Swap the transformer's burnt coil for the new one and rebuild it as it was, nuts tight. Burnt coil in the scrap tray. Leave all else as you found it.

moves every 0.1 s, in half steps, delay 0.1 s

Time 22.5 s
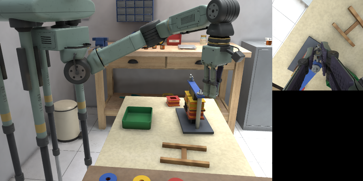C520 R561569418499600501414500449015e517530492

R518590471499512498500
R511598480499508498500
R507598486
R505592493500502500500
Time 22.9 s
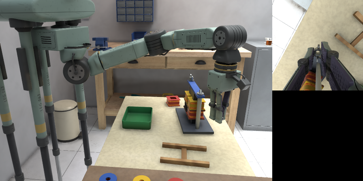C520 R564589412500600500410500456015e521540490

R500572497500502500500
R500552500
R500530500
R498522501
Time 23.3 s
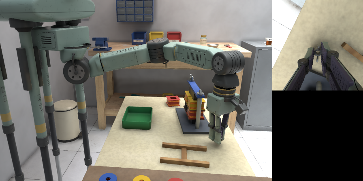C520 R564603411500600500410500457015e522545491

R500510500
hold
hold
R500504500500500500517
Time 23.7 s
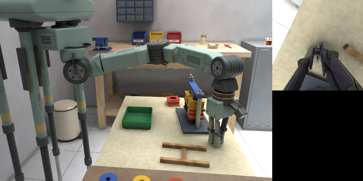C520 R564605411500600500410500457015e522546491

hold
hold
R500500500
hold
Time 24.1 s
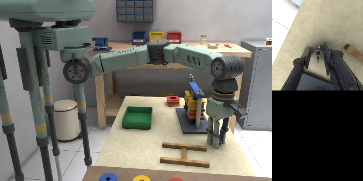C520 R564605412500600500410500457032e522546491

hold
R500494500
R500480500
R500456500
R500430503
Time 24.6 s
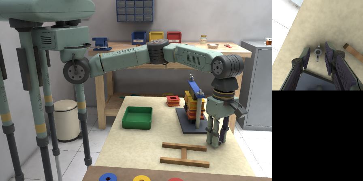C520 R564602411500600500410500457032e522544491

R500410506500502500500
R498398507
R496398514500504500500
R497398521500506500500
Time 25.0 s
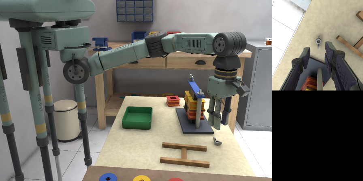C520 R564583413500600500409500458032e519534490

R495408534501506502500
R492418546501510502500
R490436559500514500500
R489462570500516500500
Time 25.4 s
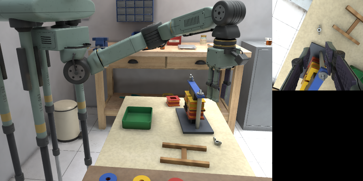C520 R563563421500600500407500464032e515526496

R487478586501518502500
R485484592501520502500
R484484601500522500500
R483484602500522500500
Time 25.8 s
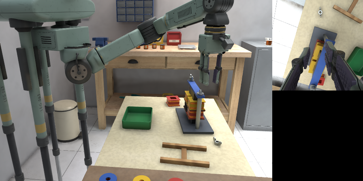C520 R560558440500600500403500478032e511524514

R483484602501522502500
R481486604501522502500
R483492594501520502500
R486500581501518502500
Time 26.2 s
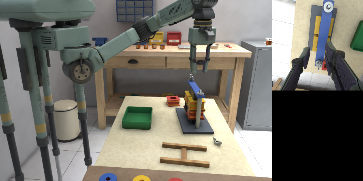C520 R556555462501600500400501494032e503525531

R491510560501514502500
R495518534501508502500
R498518513
R500510503
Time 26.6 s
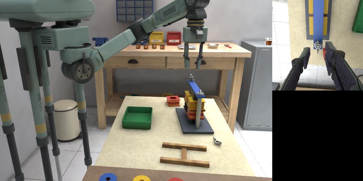C520 R554557473500600500400500503032e500528538

hold
hold
hold
R500508500
R500518500500502500500
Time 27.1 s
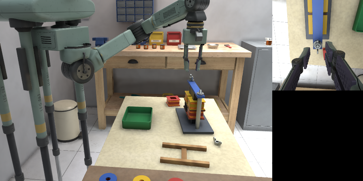C520 R554558473500600501400500503032e500529538

R500532500
R500536500500502500500
R500532500
R500520500498502501477
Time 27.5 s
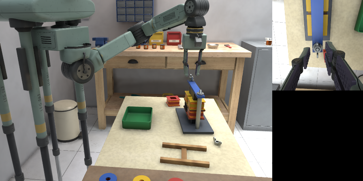C520 R554564473500600501400500504032e501532540

R500512500
R500504500500498500500
R500502500500492500500
R500500500500480500500
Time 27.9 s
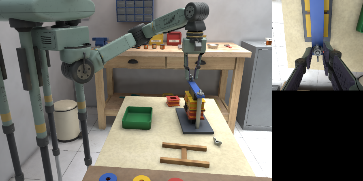C520 R554567473500600500400500503016e501533541

R498500501500454500500
R498500501500430500500
R498500501500418500500
R498500501500420500500
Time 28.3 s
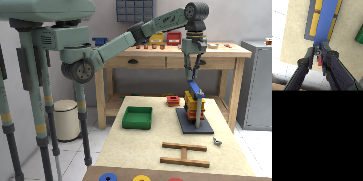C520 R554567473500600500406500466015e499529541

R498500501500436500500
R500500500500458500533
R500498500501478502500
R500494500
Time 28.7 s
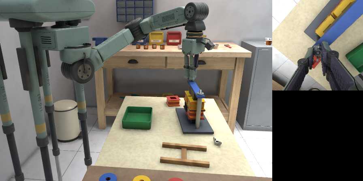C520 R554567473500600500428500431019e497526540

hold
hold
hold
hold
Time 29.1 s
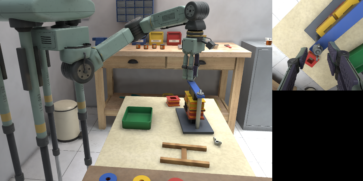C520 R554566473499600500429500430048e497526540

R471500504
R444500503500502497500
R443498489500504497500
R457498471500504500500
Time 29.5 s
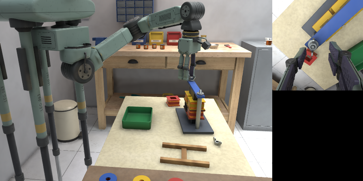C520 R547566473501600500428501431048e493525544

R483500456500504503500
R506500449500504503500
R530500458500504500500
R544500475500506500500
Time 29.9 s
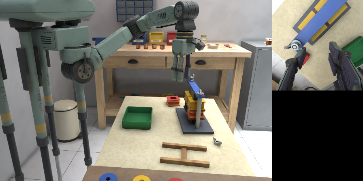C520 R545566465500600501426500433048e498524538

R547500502
R539500527499504498500
R518500545499504498500
R496500554500504500500
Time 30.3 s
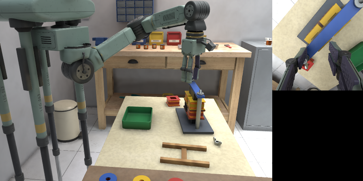C520 R553566466500600500424500435047e499525537

R473500548500504500500
R454498532500504500500
R450498504
R458500476501504502500
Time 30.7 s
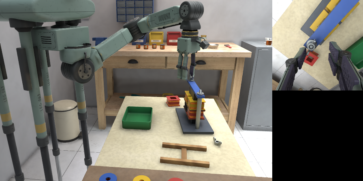C520 R547566474500600500422500438048e493526545

R478500456501504502500
R501500449500504500500
R526500456500504500500
R542500472500504500500
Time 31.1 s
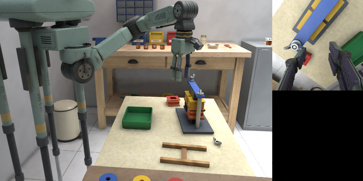C520 R544566465500600500420500440048e498524539

R548500498500504500500
R542500524500504500500
R523498541499504498500
R502500551499504498500
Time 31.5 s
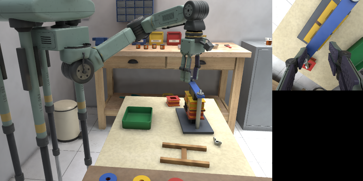C520 R552565466499600500418500442047e500526537

R475500548500504500500
R456500535
R450500509502502499500
R456498483500504500500
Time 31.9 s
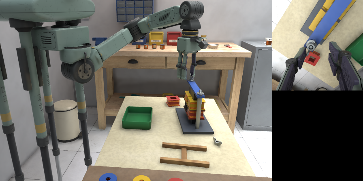C520 R547565475500600500417500444048e493526545

R473498460501506502500
R495498449
R522500455500504503500
R539500466498504501500
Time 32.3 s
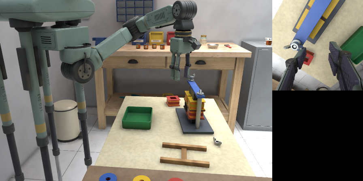C520 R543565466500600501415501447048e497525540

R549502492499504498500
R543500519499504498500
R527500540500504500500
R506500553500504500500
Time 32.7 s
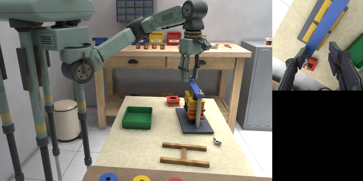C520 R552565466500600500414500449047e500526537

R479500552502504499500
R459498538502504499500
R451498511500504500500
R454500487
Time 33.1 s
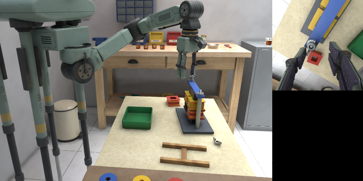C520 R547565475501600500412500452048e494527545

R470500462501504502500
R491500450501504502500
R518500450500504500500
R537500463498504501500
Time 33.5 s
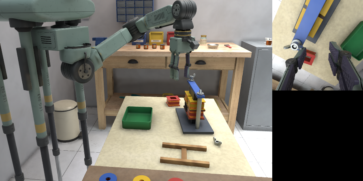C520 R542565467500600501411500454048e497525540

R546500489498504501500
R546500516500504500500
R528500539499504498500
R512500548499504498500
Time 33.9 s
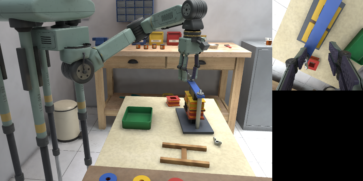C520 R551565466499600500410500457047e500527538

R503500537502502499500
hold
hold
hold
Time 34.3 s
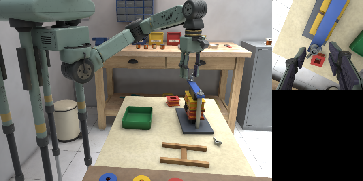C520 R552565472500600500409500458048e498528541

R505502503500516500492
R511506506500536500486
R510506505500566500500
R504502502500594500469
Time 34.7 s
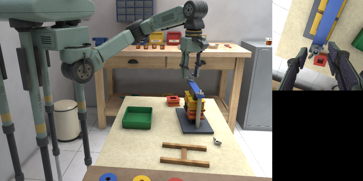C520 R554566473500600500403500476036e500531541

R500500500500606500500e504510499
R500500500501604502500
R500498500501562502500e503502497
R499498498500524500500
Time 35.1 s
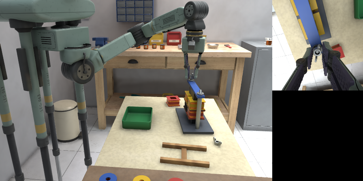C520 R554566473500600500411500546016e501533540

R497496500
R497494500500492500500
R497494500498454501500
R497494500500414500500
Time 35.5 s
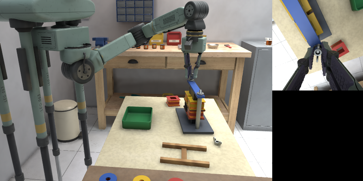C520 R554566473500600500411500545015e500532540

R497494500500394500500
R497494500500390500500e489476496
R497494500500388500500
R500494500500396500500
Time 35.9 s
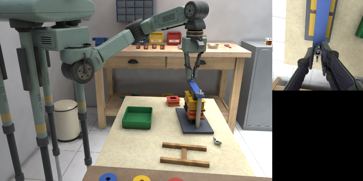C520 R554565473500600500405500470015e497526540

R500498500500436500500
R500500500500476500500
hold
hold
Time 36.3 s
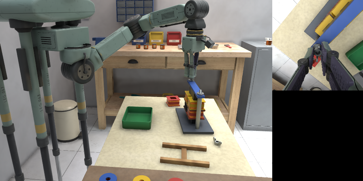C520 R554565473500600500423500436015e496523539

R501486502
R504474505500502500500
R513476512500506500500
R528490523500510500500
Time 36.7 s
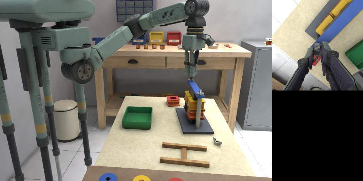C520 R555561474500600500423500437015e496522539

R545516540500514500500
R559538552500518500500
R560560554500518500500
R551574546500516497500
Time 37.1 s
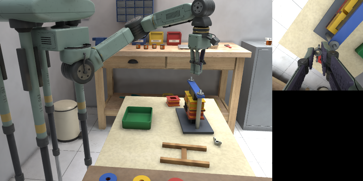C520 R565566483499600500416499446015e499529540

R539588535500514497500
R528602526500510500500
R517606517500506500500
R511604509
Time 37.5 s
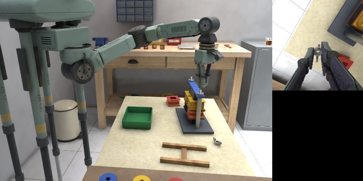C520 R572586490499600500411499454015e501540543

R504588505500502497500
R501562502
R500542500
R500524500
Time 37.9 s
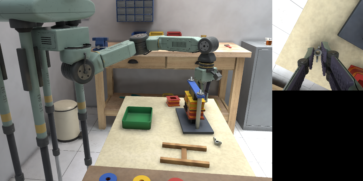C520 R574603491500600500411500455015e502547545

R500510500
hold
hold
R500502500501500502517
